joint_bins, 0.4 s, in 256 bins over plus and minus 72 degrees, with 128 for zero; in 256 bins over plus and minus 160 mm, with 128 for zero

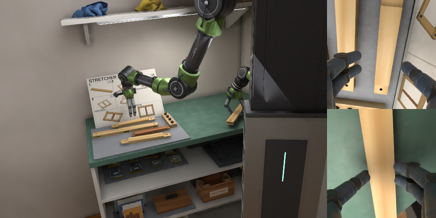R joints -39 15 78 22 -64 140, 465 131 34, -2 -7 -100, -27 -96 8, 32, tips 0 -24 144, 12 25 146, -12 25 146. L joints 64 21 78 21 -70 142, 352 710 87, -6 -3 -100, 88 47 -7, 59, tips 0 39 146, 12 -38 147, -12 -38 146. Torso joints 746. Base. Camera -980 188 662, 90 22 -38, 21 -97 -9

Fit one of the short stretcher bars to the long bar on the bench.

128 128 127 128 130 127 35 128 128 128 128 128 128 128 128 128 128 128 128 128 128 128 120 128 128 128 128 128 128 128 128 128 128 128 128 128
